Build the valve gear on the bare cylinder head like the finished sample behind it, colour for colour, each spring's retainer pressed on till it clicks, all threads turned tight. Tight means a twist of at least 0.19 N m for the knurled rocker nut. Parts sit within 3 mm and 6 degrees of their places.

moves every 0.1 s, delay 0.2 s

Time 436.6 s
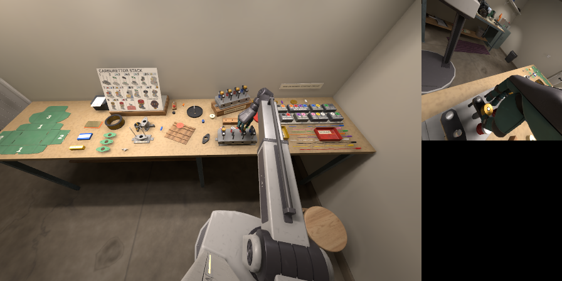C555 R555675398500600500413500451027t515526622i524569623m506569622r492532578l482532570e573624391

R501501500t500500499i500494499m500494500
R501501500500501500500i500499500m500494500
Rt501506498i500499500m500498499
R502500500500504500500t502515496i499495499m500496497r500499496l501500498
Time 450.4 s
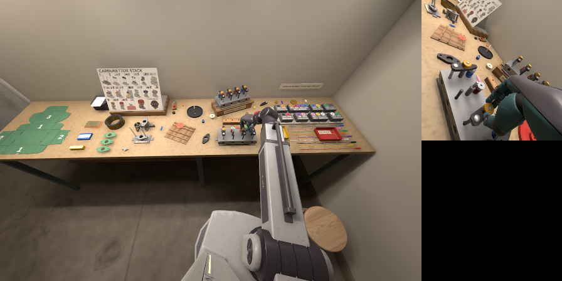C555 R555676398500600500449500586017t514531621i524563622m506562622r491530575l483531566e569625352

R501500500500519499500r500499496l501499496
R501500500500519500500r500499496l500499496
R501500500499519500500r500499496
R501500501499519500500r500499496l500500498
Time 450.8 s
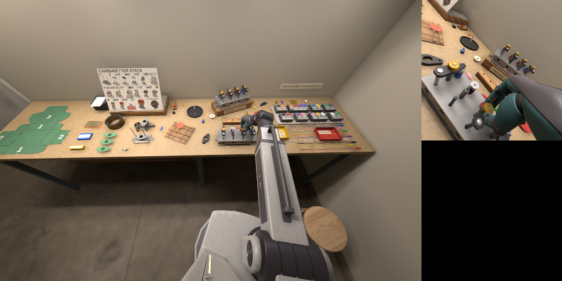C555 R555676398500600501476499597016t514531621i524563623m506563623r492529571l484530561e563625348

R501500501500519500500r500500496
R501500500500519500500t505527488r500500496l500501499
R501500500500519500500
R501500500500519499500
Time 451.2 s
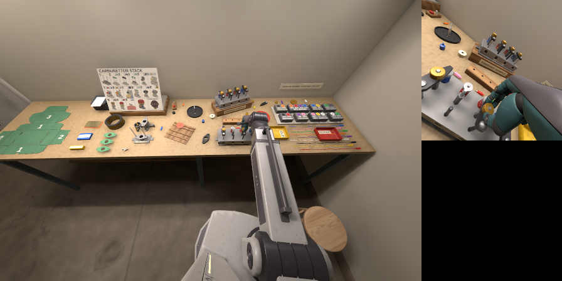C555 R555676398500600500505500600016t514531621i524562622m506563623r492528567l483530558e557624346

R501501500499519500500
R501501500499519500500r500501498l501500500
R502500500500519500500
R501500500500519500500
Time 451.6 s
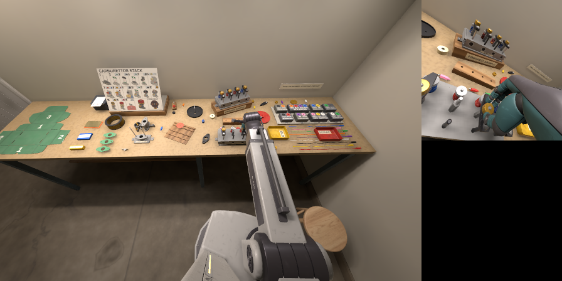C555 R555676398500600500530500595016t514531621i524563622m506563623r492528565l483531557e550624345

R501501500499519500500
R501501500499520500500
R502500500500520500500
R502500500500519500500
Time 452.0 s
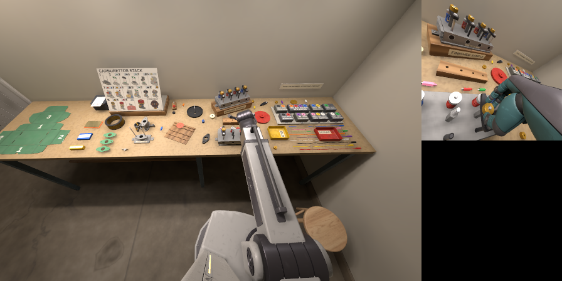C555 R555676398500600500556500583016t514532621i524562622m506563623r492529564l483531556e544624348

R502501500499519500500t508527488r500500498
R502501500499518500500
R501500500499513499500
R501500500499509500500
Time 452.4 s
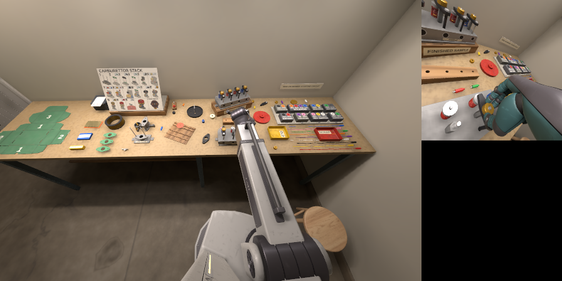C555 R555676398500600501580500560015t512532621i524562622m506563623r492529564l483531556e538624353

R502501500500507500500
R502500500500507500500t511527488m499484493
R502500500499507500500
R502501500499507500500
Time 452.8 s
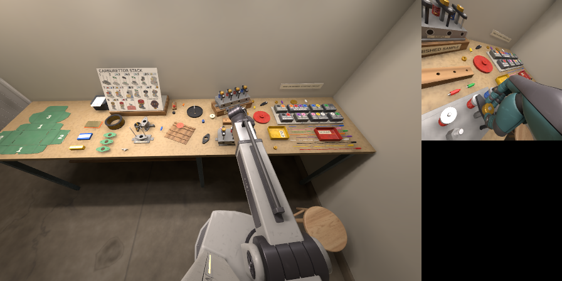C555 R555676398501600501587499549015t512532621i524561622m507563623r492529564l483531556e535625356

R501500500500499500500
Rt512528487i497488496
hold
hold
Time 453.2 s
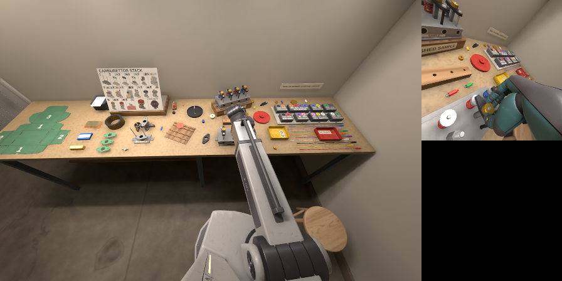C555 R555676398501600500589499545015t512532621i524561622m507563623r492529564l483531556e535625357

hold
R502499500t510524490i497489497m499486494
R502498500t505510497i499495499m499494498r500500499
R502498500t499500500i501500500m500501500r500499500
R502498500500499500500i500501500r499500500
R502498500500486500500t500500499m500501500r500500499
R501498500500475501500t501500500i499501500m500501500
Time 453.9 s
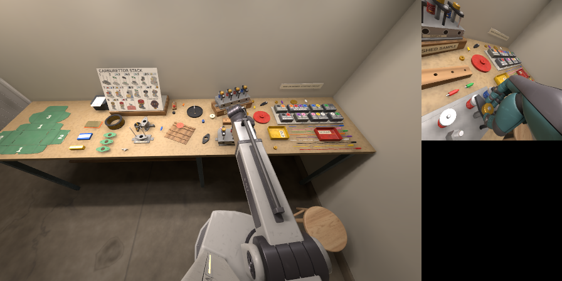C555 R555675398501600500588499547018t513530622i525562623m507563623r492529564l483531556e535624357

R501499500500482501500t501499499i500502500m500502500r500500499
R501500501501493500500t501495500i500505500m500505500r500500502l500500502
R501500501t501497500i500506500r500500503l499500508
Rt501498500r499502509l499500506
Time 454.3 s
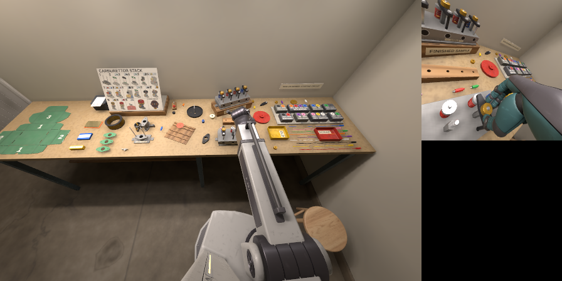C555 R555675398500600500575500566022t513528622i524565623m507565623r492528564l483531556e539624352

Rt501500500i499501500r499501506l500501509
Ri499499500r499501504l500501506
Rr500502504l500501506
Rr500501503
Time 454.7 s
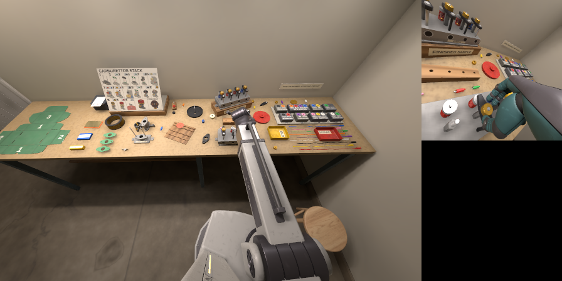C555 R555675398501600501574499568029t514525621i524570623m507569623r492530572l482531564e539624351

Rt501501500r500501503
Rl500501502
Rm500497499
R501501500t500504500i500497500m500494499
R501501500500501500500m500495500
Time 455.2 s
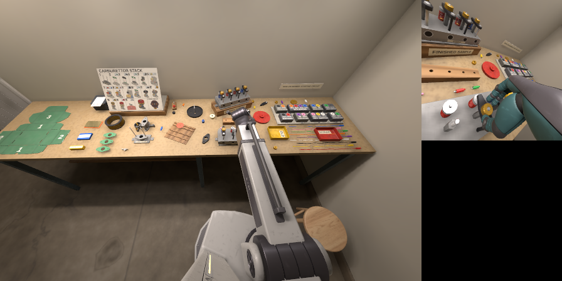C555 R555675398501600501574499568028t515526622i524569623m507569623r492531578l482532570e539624351

R501501500t500504500i500497500m500496500
Rt500499500i500497500m500496500
R501501500499501501500i500497500m499500500
Ri500496500
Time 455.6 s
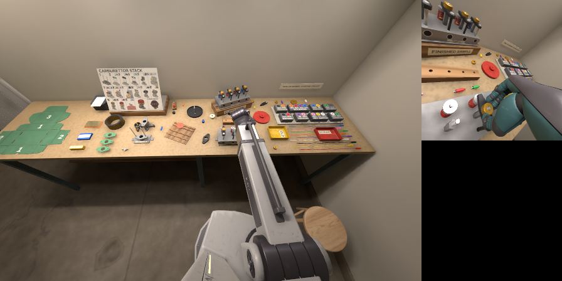C555 R555675398501600501574499567021t515529622i524566623m507564623r492531578l482532570e539624352

R501500501500501500500i500499500m500499500
R501500500500502500500t501511497i499496499m500493498r500499498l501500499
R501500500500508500500t502522492i498490497m500488495r500499496l501499496
R501500500500515500500t503524490i498488496m499486494l502499496
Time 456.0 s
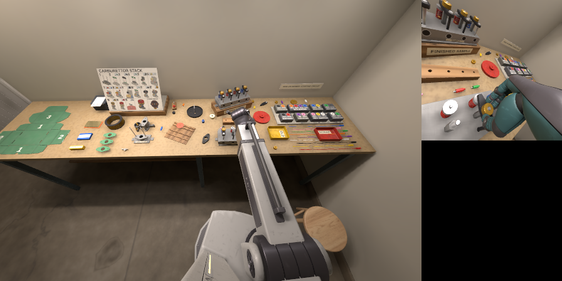C555 R555675398500600500575500566021t515528622i524564623m506564623r492531578l482532570e539624352

R501500500500519500500t503523491i498488496r500499496l502499496
R501500500500520500500r500499496l502500496
R501500500499519500500t506525489i498487496m499485493r500499496l501499496
R501500499499519500500t508526489m499484493r500499496l501499496
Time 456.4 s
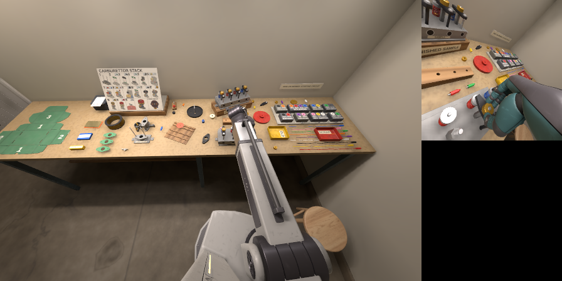C555 R555675398500600501588499547016t512531621i523562622m506563623r492530574l483531565e535624356

R501500499500519500500r500499496l500499496
R501499499500519500500t510526489r500499496
R501499500499514500500t511526489i497486496r500499496
R501500501499509500500r500500496l500501499
